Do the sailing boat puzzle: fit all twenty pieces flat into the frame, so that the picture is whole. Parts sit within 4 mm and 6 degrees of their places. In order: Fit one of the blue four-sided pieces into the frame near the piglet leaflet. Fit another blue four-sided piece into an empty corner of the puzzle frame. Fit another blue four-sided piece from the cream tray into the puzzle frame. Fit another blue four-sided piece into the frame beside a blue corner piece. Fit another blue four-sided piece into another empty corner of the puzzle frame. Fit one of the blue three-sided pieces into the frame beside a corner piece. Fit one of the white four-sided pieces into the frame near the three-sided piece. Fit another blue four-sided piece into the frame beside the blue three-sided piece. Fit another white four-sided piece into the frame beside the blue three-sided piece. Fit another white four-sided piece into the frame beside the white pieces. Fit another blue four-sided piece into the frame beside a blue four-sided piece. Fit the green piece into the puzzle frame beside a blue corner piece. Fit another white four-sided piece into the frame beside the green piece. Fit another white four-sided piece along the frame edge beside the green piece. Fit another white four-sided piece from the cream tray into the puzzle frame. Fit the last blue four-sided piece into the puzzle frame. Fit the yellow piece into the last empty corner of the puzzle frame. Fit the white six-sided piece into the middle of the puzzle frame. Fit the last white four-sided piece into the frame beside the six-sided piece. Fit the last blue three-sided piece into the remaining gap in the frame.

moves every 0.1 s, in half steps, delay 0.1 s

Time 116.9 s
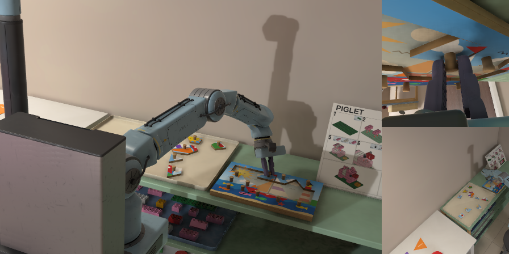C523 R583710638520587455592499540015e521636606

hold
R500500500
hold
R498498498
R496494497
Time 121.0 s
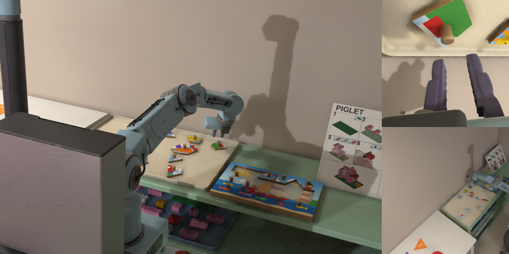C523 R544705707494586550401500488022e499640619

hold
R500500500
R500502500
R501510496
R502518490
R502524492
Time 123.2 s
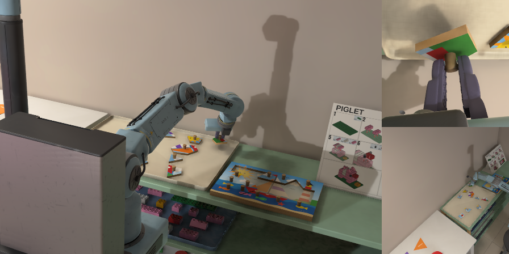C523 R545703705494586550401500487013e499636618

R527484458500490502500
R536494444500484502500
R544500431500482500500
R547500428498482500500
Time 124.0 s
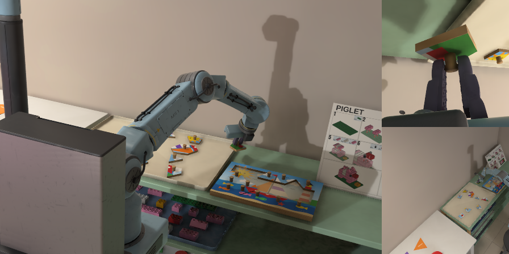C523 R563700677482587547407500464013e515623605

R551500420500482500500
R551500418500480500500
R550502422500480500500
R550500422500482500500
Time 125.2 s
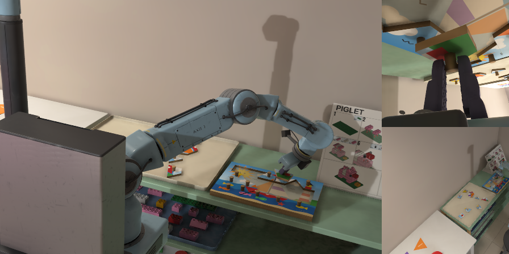C523 R597701623464587534431499428013e545629576

R544504433500484500500
R535508446500488500500
R523512466500492500500
R515514478
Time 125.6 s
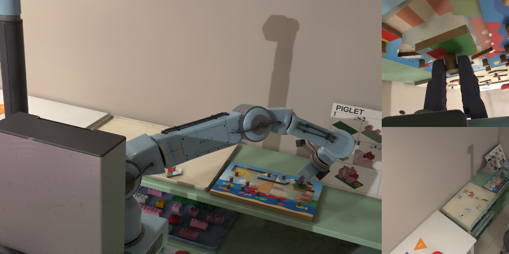C523 R606702609460587529439499421013e552637569

R506508491
hold
R500500500
hold
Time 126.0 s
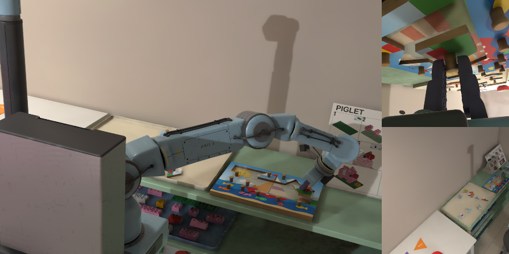C523 R607703607460587529440499420013e552638568

R500502500
R502510502
R502520502500500502500
R502522500
R500520500
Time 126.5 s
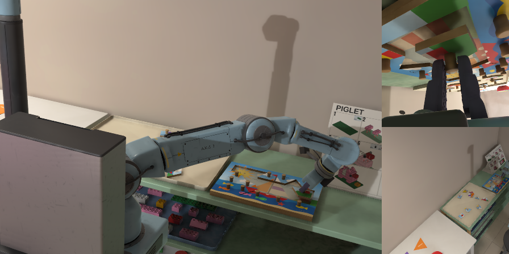C523 R607707607459587529440498420013e553642568

R500516500
R500514500
R501510494
R502508490
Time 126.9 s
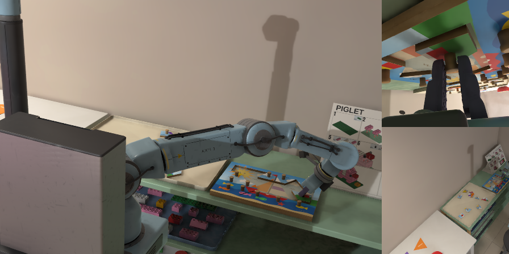C523 R607710607459587529440498420013e553644568

R504508493
R502506498500500500510
hold
R500500498
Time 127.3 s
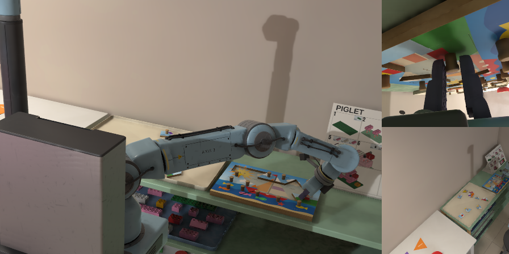C523 R608711606459587529440499420023e554645567

hold
R500500500
R502498502
R502494502
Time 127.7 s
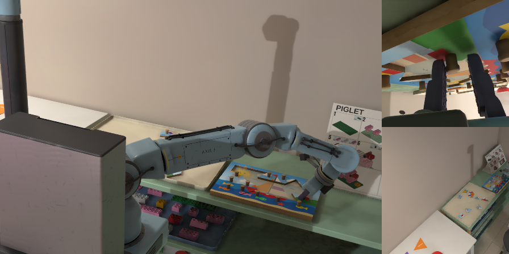C523 R608711606459587529440499420023e554645567

R502488502
R500480502
R493474505498500500500
R484470509498502498500
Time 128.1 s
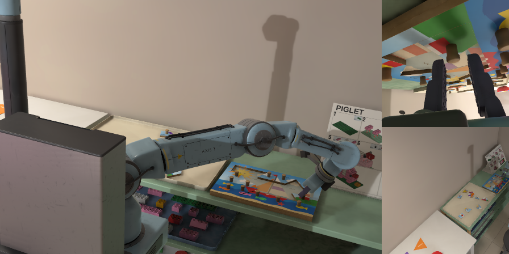C523 R607707607460587529440498420023e553642568

R468476518497506495500
R452484525495508495500
R438494533493512493500e445416548
R427498536493514493500e436420555
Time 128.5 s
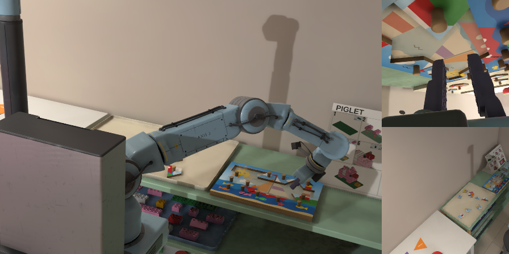C523 R598703612465589528435499424023e545624575

R419500539491514492500
R419502537489516492500
R415502538490516490500
R413500538492516490500
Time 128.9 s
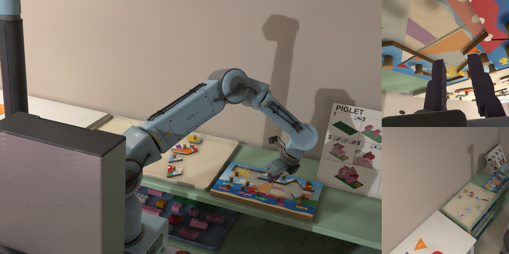C523 R580703621475593526426499433023e529609586

R416500534491516492500
R416500534489516494500
R416500532489514494500
R412500531489514494500
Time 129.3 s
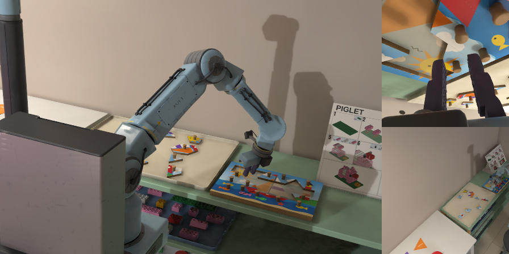C523 R561703629483596522418499442023e512601595

R413500529489516492500
R413502529489516494500
R413502529489516494500
R411500529489516494500
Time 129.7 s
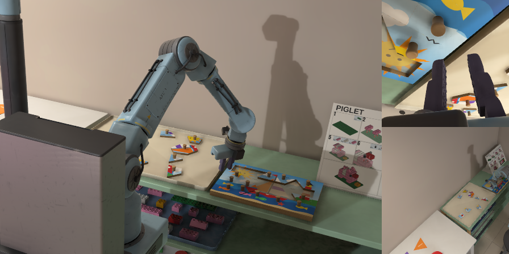C523 R542704635491598516412499453023e493597602

R407500528489516494500
R407500526489514496500
R409500525487514495500
R407500524487516495500
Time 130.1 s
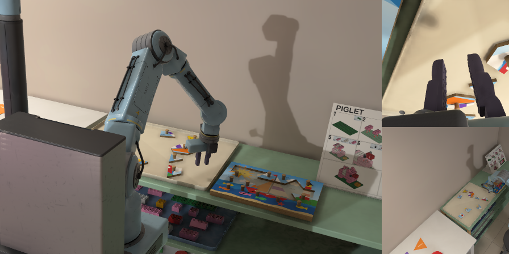C523 R521703641496600508407500464023e472596607

R412502521489516496500
R423502517491512496500
R438506514493510496500
R455510511494508499500
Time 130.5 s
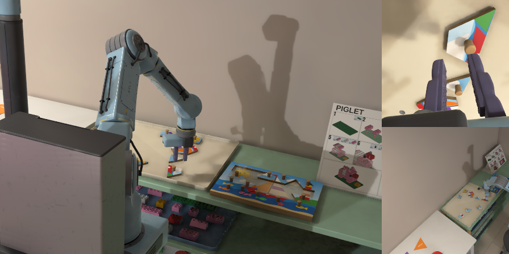C523 R504704646500600501404500474023e455598610

R476512507
R491512502
R498508500500500500500
hold
